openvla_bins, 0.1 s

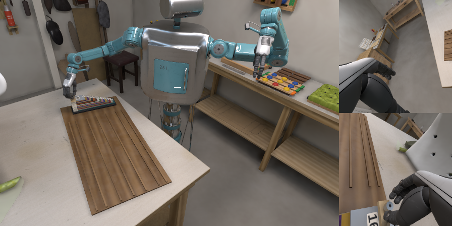R -601 -109 1449, -6 80 59, -32 55 -77, 25, tips 15 26 125, 24 67 125, 7 67 125. L 372 -189 1015, -6 80 59, 23 -57 79, 96, tips 15 12 123, 21 -106 124, 4 -106 125. Base. Camera 937, 5 -81 -59

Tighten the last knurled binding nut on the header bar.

128 128 128 129 97 106 68 128 128 128 128 128 128 128 128 128 128 128 128 128 128 128 255 128 128 128 128 128 128 128 128 128 128 128 128
